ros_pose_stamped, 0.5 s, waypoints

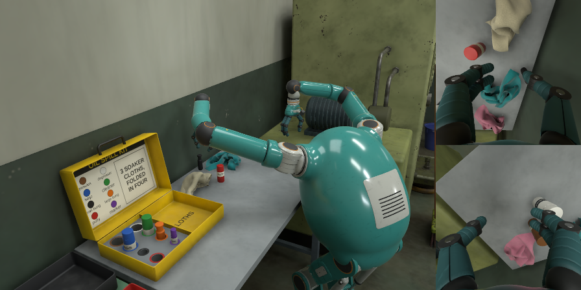R 443 -92 1030, -1 0 -100, -5 100 0, 75, tips 0 -47 145, 12 45 147, -12 45 147. L 548 374 1019, 5 1 -100, 82 57 5, 49, tips 0 34 146, 12 -32 147, -12 -33 147. Base. Camera -888 1015 1643, 83 -42 -37, -47 -88 -6
right_pose: {position: {x: 0.4426, y: -0.0921, z: 1.0301}, orientation: {x: 0.025, y: -1.000, z: 0.000, w: 0.004}}
right_gripper: {position: 0.0752}
right_thumb: {thumb_x: 0.0000, thumb_y: -0.0469, thumb_z: 0.1453}
right_index: {index_x: 0.0115, index_y: 0.0454, index_z: 0.1465}
right_middle: {middle_x: -0.0115, middle_y: 0.0454, middle_z: 0.1465}
left_pose: {position: {x: 0.5481, y: 0.3741, z: 1.0193}, orientation: {x: 0.461, y: 0.887, z: 0.017, w: 0.018}}
left_gripper: {position: 0.0490}
left_thumb: {thumb_x: 0.0000, thumb_y: 0.0336, thumb_z: 0.1457}
left_index: {index_x: 0.0115, index_y: -0.0324, index_z: 0.1469}
left_middle: {middle_x: -0.0115, middle_y: -0.0326, middle_z: 0.1465}
base: {forward: 0.0000, left: 0.0000, turn_left: 0.000}

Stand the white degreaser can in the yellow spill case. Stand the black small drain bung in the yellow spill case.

right_pose: {position: {x: 0.4496, y: -0.0405, z: 1.0293}, orientation: {x: 0.034, y: -0.999, z: -0.001, w: 0.001}}
right_gripper: {position: 0.0745}
right_thumb: {thumb_x: 0.0000, thumb_y: -0.0466, thumb_z: 0.1453}
right_index: {index_x: 0.0115, index_y: 0.0449, index_z: 0.1465}
right_middle: {middle_x: -0.0115, middle_y: 0.0449, middle_z: 0.1465}
left_pose: {position: {x: 0.5802, y: 0.3681, z: 1.0104}, orientation: {x: 0.181, y: 0.983, z: 0.023, w: 0.033}}
left_thumb: {thumb_x: 0.0000, thumb_y: 0.0331, thumb_z: 0.1457}
left_index: {index_x: 0.0115, index_y: -0.0327, index_z: 0.1470}
left_middle: {middle_x: -0.0115, middle_y: -0.0322, middle_z: 0.1465}
base: {forward: 0.0000, left: 0.0001, turn_left: 0.000}
